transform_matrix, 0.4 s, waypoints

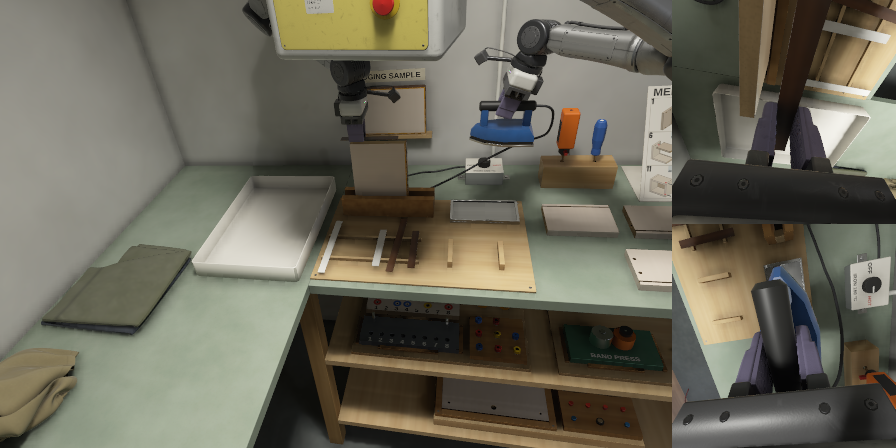R 313 -200 303, -8 34 -94, 98 21 0, 25. L 200 142 263, 0 0 -100, -98 -22 0, 17. Base. Camera -798 -334 778, 70 41 -58, 42 -90 -13
right matrix: -0.198 0.977 -0.076 0.313 0.917 0.212 0.338 -0.200 0.346 -0.003 -0.938 0.303; gripper: 0.025
left matrix: 0.217 -0.976 -0.002 0.200 -0.976 -0.217 0.003 0.142 -0.003 0.001 -1.000 0.263; gripper: 0.017
base: 0.000 0.000 0.000

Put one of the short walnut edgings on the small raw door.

right matrix: -0.198 0.977 -0.074 0.314 0.917 0.211 0.337 -0.200 0.345 -0.001 -0.939 0.305; gripper: 0.000
left matrix: 0.209 -0.978 -0.002 0.232 -0.978 -0.209 0.003 0.139 -0.003 0.001 -1.000 0.247; gripper: 0.000
